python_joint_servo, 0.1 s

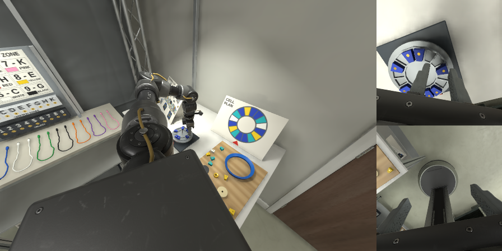R joints 116 11 -89 143 -72 20 -134, 303 -88 332, 0 0 -100, 0 -100 0, 110. L joints 88 85 -113 86 -65 1 -102, 339 670 103, 0 1 -100, -22 -98 -1, 34. Torso joints 855. Base. Head 67 41. Camera 82 77 719, 29 69 -66, 92 -39 0
right.servo_j([2.033, 0.184, -1.547, 2.501, -1.256, 0.352, -2.332])
right.gripper.move(0.110)
left.servo_j([1.528, 1.489, -1.966, 1.494, -1.135, 0.023, -1.777])
left.gripper.move(0.034)
torso.move(0.855)
base.move(0.000, 0.000, 0.000)
head.move(1.170, 0.718)

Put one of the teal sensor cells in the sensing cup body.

right.servo_j([2.034, 0.184, -1.547, 2.503, -1.256, 0.351, -2.331])
left.servo_j([1.484, 1.456, -1.938, 1.701, -1.119, -0.062, -1.406])
